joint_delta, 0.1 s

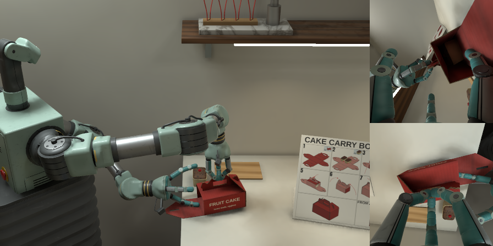R joints 99 36 -114 78 -110 88 85, 596 -284 127, 5 -8 -100, -33 94 -9, 0, tips 0 -6 145, 7 1 144, -9 5 145. L joints 52 0 -105 79 -47 -60 137, 517 -235 90, 70 -71 12, 9 -9 -99, 142, tips 0 81 147, 71 -41 147, -71 -41 146. Torso joints 435. Base. Camera -366 -1282 1102, 55 68 -48, 78 -63 0

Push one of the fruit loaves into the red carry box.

R495492503465521510465505t500515491i483493489m518487486 L512508505523514506483499t500504498i500500500m500500500 B500500500
